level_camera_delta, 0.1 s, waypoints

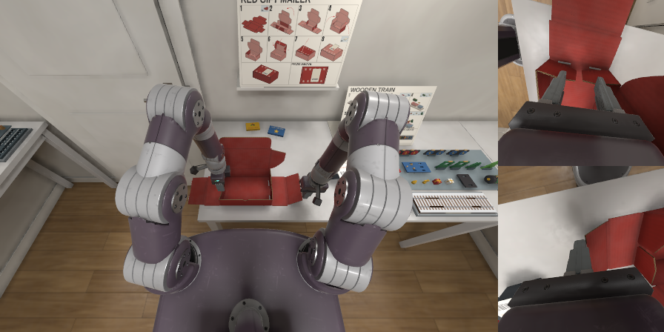R 242 748 332, -8 100 -1, -100 -8 0, 0. L -121 729 383, 0 100 1, -1 -1 100, 55. Base. Head 0 57. Camera 810, 0 84 54, 100 0 0

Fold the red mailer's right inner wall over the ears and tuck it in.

R460490500500500532501 L498508498499500500501 B500500500 E501497
